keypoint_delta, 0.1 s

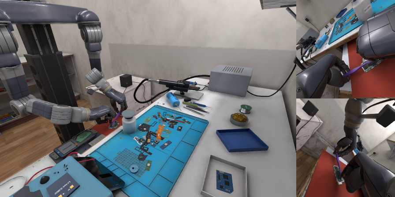R -201 422 593, 43 88 21, 60 -45 66, 0, tips 21 44 81, 19 39 120, 6 44 74, -10 40 66, -22 39 60. L -178 426 688, 2 100 5, -98 1 21, 6, tips 14 -35 125, 24 -56 126, 5 -56 126, -10 -43 56, -22 -42 51. Base. Camera 1149, -2 45 89, 100 4 0

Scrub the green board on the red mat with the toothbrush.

R500502496499501499499501499t501500501i500499500m500500500r500500500l500500500 L499500497506499498495500501t503481493i498510496m500510495r500501501l500500500 B500500500
